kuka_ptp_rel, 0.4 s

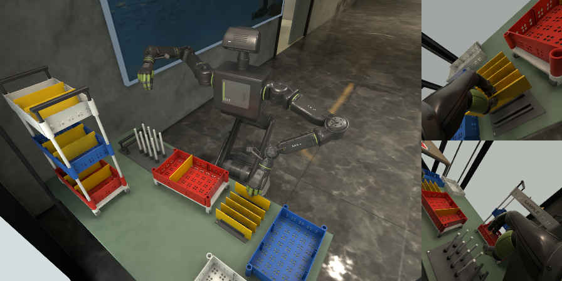R joints 83 129 -63 117 139 -57 -39, 278 -449 402, 35 17 -92, 83 39 39, 34, tips 15 22 124, 23 71 125, 6 72 125, -10 40 66, -21 39 60. L joints 75 70 -101 122 33 -48 66, 446 262 95, 5 -1 -100, -99 15 -5, 0, tips 15 -38 124, 24 -52 125, 6 -53 125, -10 -41 63, -21 -39 57. Torso joints 287. Base. Camera 1128 451 1002, -66 -39 -64, -50 87 -2

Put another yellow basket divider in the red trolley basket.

R: GRIP(34.4)
L: PTP_REL {A1 12.05, A2 4.15, A3 4.43, A4 4.33, A5 27.17, A6 -0.16, A7 -28.97}
L: GRIP(0.6)
L: SET_ring({ring_x 0.1, ring_y 0.1, ring_z -4.2})
L: SET_little({little_x -0.5, little_y -0.6, little_z -2.6})
